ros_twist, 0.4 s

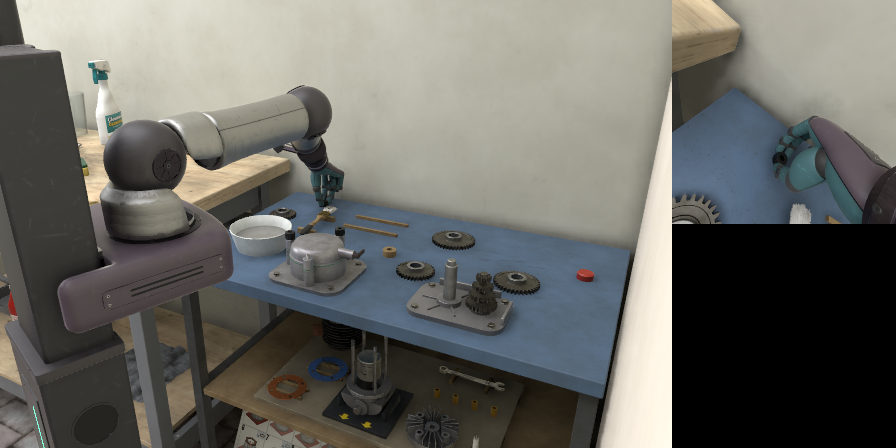R 703 377 17, 0 0 -100, 93 37 0, 13, tips 15 33 123, 24 62 125, 6 62 124, -10 40 59, -21 40 53. Base. Camera -254 -799 572, 60 70 -38, 76 -65 -1

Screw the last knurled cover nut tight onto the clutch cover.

twist: {linear: {x: 0.000, y: 0.001, z: 0.058}, angular: {x: 0.00, y: 0.00, z: 0.00}}
gripper: {position: 0.000}
thumb: {thumb_x: -0.002, thumb_y: -0.003, thumb_z: 0.002}
index: {index_x: 0.000, index_y: 0.000, index_z: 0.000}
middle: {middle_x: -0.001, middle_y: 0.003, middle_z: 0.002}
ring: {ring_x: 0.000, ring_y: 0.000, ring_z: 0.000}
little: {little_x: -0.001, little_y: 0.002, little_z: -0.003}
cmd_vel: {linear: {x: 0.000, y: 0.000}, angular: {z: 0.000}}
